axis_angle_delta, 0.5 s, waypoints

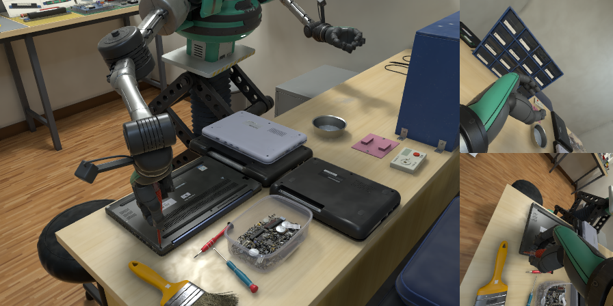R 321 -670 87, 24 0 -97, -85 48 -21, 10, tips 16 33 124, 24 59 125, 5 56 125, -10 44 56, -22 42 50. L 363 212 207, 37 -93 -2, -93 -36 -3, 42, tips 15 -18 124, 23 -75 126, 6 -75 125, -10 -40 66, -21 -39 60. Base. Camera 765 -1092 584, -47 72 -51, 84 54 -2

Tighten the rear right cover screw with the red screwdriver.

right position: 0.1 -0.1 -0.3; rotation: 0.02 0.01 -1.00 29.5; gripper: 0.1; thumb: 0.1 1.7 -0.5; index: -0.2 -1.0 -0.4; middle: 0.0 -0.4 -0.2; ring: 0.0 0.0 0.0; little: 0.0 0.0 0.0
left position: 0.0 -0.1 0.0; gripper: 4.2; thumb: 0.0 0.0 0.0; index: 0.0 0.0 0.0; middle: 0.0 0.0 0.0; ring: 0.0 0.0 0.0; little: 0.0 0.0 0.0
base: 0.0 0.0 0.0
